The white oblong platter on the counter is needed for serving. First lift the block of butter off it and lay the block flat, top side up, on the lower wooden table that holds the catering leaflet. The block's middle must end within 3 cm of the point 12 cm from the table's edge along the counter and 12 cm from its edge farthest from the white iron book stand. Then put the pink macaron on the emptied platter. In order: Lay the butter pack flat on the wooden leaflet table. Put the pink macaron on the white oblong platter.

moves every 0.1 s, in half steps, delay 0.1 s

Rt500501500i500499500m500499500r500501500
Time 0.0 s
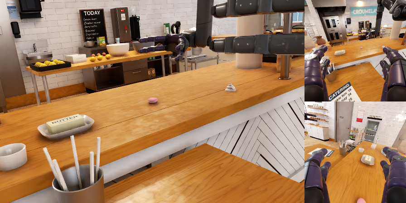C517 R503525522443507418419481555151t522413676i522587676m478587676r478413676e564421538 L541505348463507593592513536151t522588676i522412676m478412676r478588676e670520307

R490504490503502497500t500509500i500491500m500491500r500509500
R474512478506506491500t500512500i500488500m500488500r500512500
R454522461508508486500t500511500i500489500m500489500r500511500
R437530447514512480500t500507499i500490499m500490499r500510499
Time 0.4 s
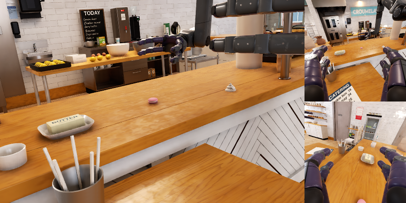C517 R499527519441511420420483557134t522423676i522577676m478577676r478423676e564420537 L541505348463507593592513536151t522588676i522412676m478412676r478588676e670520307

R429534439515514476500t500505500i500489500m500489500r500511500
R427534437515516476500t500505500i500489500m500489500r500511500
R426536436518516476500t500507500i500488500m500488500r500512500
R423536439518516476500t500508500i500489500m500489500r500511500
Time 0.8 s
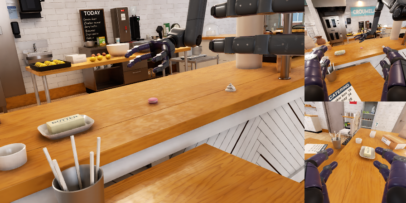C517 R483536506437529428423490563113t522431676i522563676m478563676r478436676e563417534 L541505348463507593592513536151t522588676i522412676m478412676r478588676e670520307

R422536440517516474500t500508500i500489500m500489500r500511500e487494487
R420536441517516474500t500508500i500495500m500495500r500505500e480502489
R417538444518516476500t500509500i500495500m500495500r500505500e476510493
R415538450518516476500t500509500i500495500m500495500r500505500e472520497
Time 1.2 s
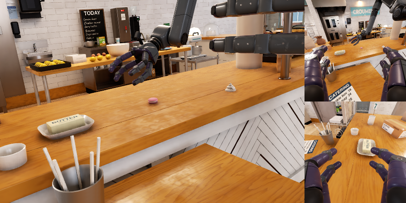C517 R466545493437549439429496570092t522442676i522553676m478553676r478447676e560417532 L541505348463507593592513536151t522588676i522412676m478412676r478588676e670519307

R412536453518516476500t500503500i500499500m500499500r500501500e463528498
R410536457518518476500t500505500i500488499m500488499r500512499e452534489
R416534463517516477500i500498500m500498500r500501500e446532478
R426530470512512479500t500508499i500490499m500490499r500510499
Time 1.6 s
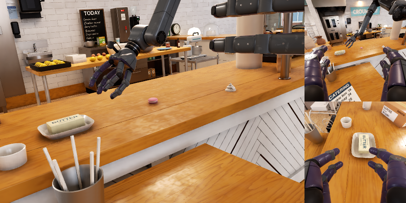C517 R447554484441566453437499578077t522449676i522545676m478545676r478455676e552423531 L541505348463507593592513536151t522588676i522412676m478412676r478588676e670519307

R429524475513512481500t500502500i500504500m500504500r500496500
R426526481513512481500
R422530477514512480500
R432526484513512484500
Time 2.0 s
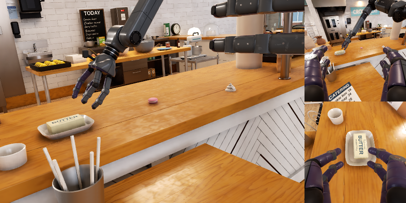C517 R431561479449578464444501583075t522452676i522547676m478547676r478453676e540431525 L541505348463507593592513536151t522588676i522412676m478412676r478588676e670520307

R450518491508508489500e460528467
R473510496506504494500e479518482
R492500500e491504492
hold
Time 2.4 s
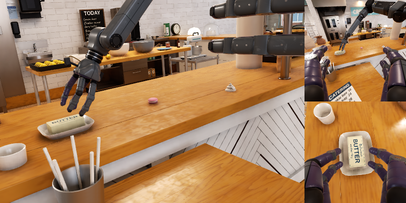C517 R421565477454584472448500585076t522452676i522548676m478548676r478452676e531438519 L541505348463507593592513536151t522588676i522412676m478412676r478588676e670520307

hold
R486508492503496494500
R470516485508490489500
R463524489510490487500
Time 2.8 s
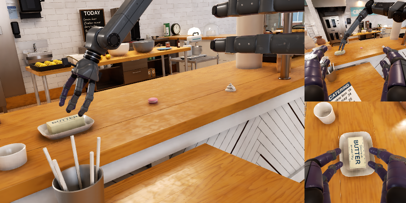C517 R420565475457586472446500584076t522452676i522548676m478548676r478452676e531441520 L542505348463507593592513536151t522588676i522412676m478412676r478588676e670519307

R466528489507492490500e469548475
R477532489503496494500e470528462 L501500499
R489534489e478518468
R497530494e487514482
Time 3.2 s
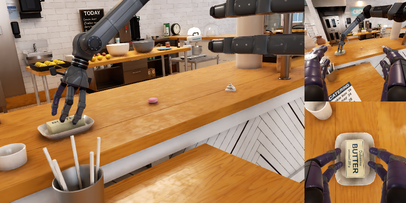C517 R414572473464590474442500581076t522452676i522548676m478548676r478452676e524452516 L541505348463507593593513536151t522588676i522412676m478412676r478588676e670520307

R500524500 L501498501
R499514501500500500500
hold
hold
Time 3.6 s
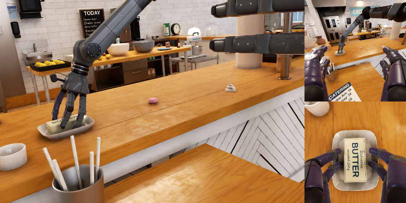C517 R413577473464590474442500581076t522452676i522548676m478548676r478452676e522455514 L541505348463507593592513536151t522588676i522412676m478412676r478588676e670520307

hold
hold
hold
Rt500507500i500493500m500493500r500507500
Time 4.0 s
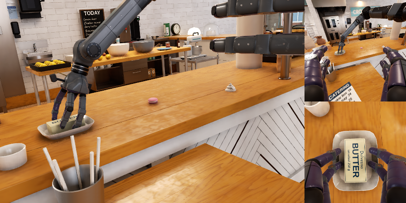C517 R413577473464590474442500581076t522452676i522548676m478548676r478452676e522455514 L541505348463507593592513536151t522588676i522412676m478412676r478588676e670520307

R500500500t500512500i500488500m500488500r500512500
Rt500512500i500488500m500488500r500512500
Rt500512500i500488500m500488500r500512500
Rt500501500i500499500m500499500r500501500
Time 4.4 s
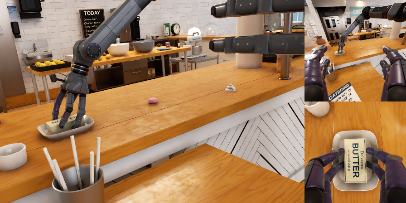C517 R413577473464590474442500581057t522462676i522538676m478538676r478462676e522455513 L541505348463507593592513536151t522588676i522412676m478412676r478588676e670520307

Rt500503499i500495499m500495499r500504499
Rt500506498i500490498m500490498r500509498 L500500500
Rt500507498i500490498m500490498
R500492500
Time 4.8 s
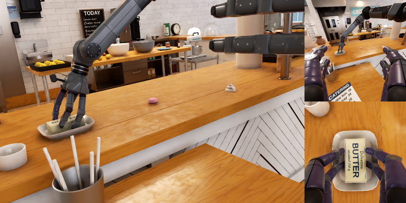C517 R413577473464590474442500581054t522463676i522536676m478536676r478463676e522455513 L541505348463507593592513536151t522588676i522412676m478412676r478588676e670520307

R501472499
R506452497
R517438497
R525438494
